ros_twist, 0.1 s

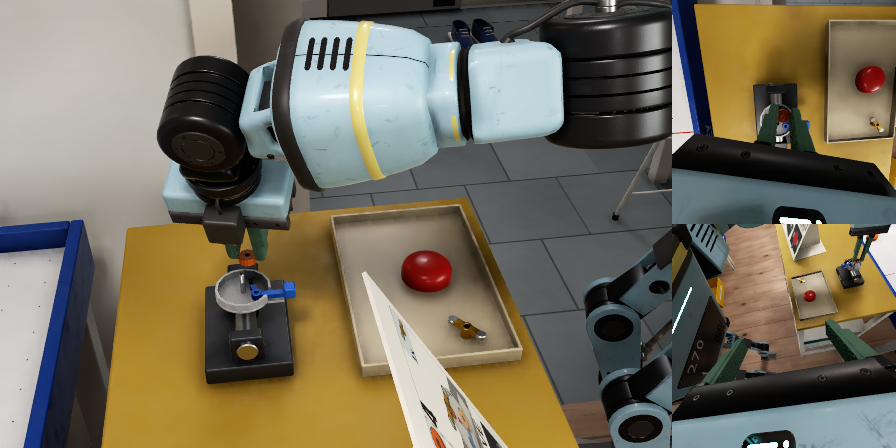R 382 -39 1194, -16 74 -65, 97 23 2, 110. L 616 390 965, -1 -35 -94, -100 3 0, 17. Base. Camera 451 1025 1488, 9 -79 -61, -99 -10 -1

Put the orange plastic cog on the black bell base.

right_twist: {linear: {x: 0.000, y: 0.000, z: 0.000}, angular: {x: 0.00, y: 0.00, z: 0.00}}
right_gripper: {position: 0.110}
left_twist: {linear: {x: 0.000, y: 0.000, z: -0.071}, angular: {x: 0.00, y: 0.00, z: 0.00}}
left_gripper: {position: 0.012}
cmd_vel: {linear: {x: 0.000, y: 0.000}, angular: {z: 0.00}}
